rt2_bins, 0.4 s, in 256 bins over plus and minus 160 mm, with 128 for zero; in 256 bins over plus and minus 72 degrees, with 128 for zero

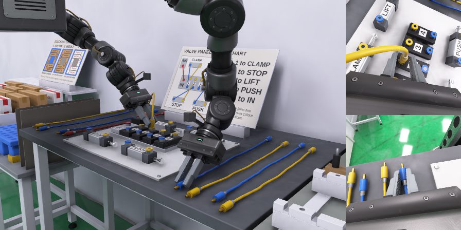R 262 -451 8, -74 -5 -67, -7 100 0, 15. L 458 -119 62, 13 -66 -74, -98 -19 1, 30. Camera -284 -935 345, 70 67 -23, 69 -72 1

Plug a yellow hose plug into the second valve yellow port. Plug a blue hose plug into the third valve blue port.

0 128 127 134 129 127 129 254 127 135 133 128 128 128 187
